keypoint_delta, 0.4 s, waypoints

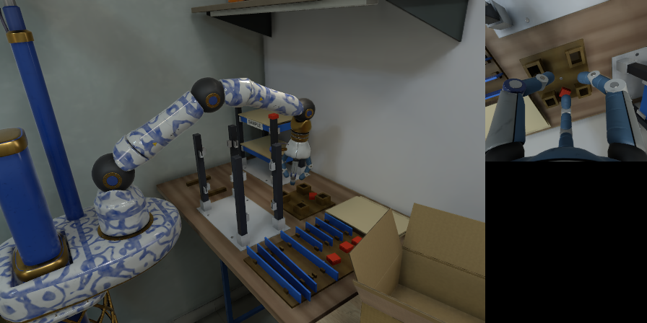R 144 543 1091, -12 99 8, 25 -5 97, 43, tips 0 -30 147, 25 15 146, -25 15 146. Base. Camera 649, -3 40 92, 100 7 0

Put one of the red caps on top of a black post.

R559563530534500472524507483t500500500i500500500m500500500 B500500500
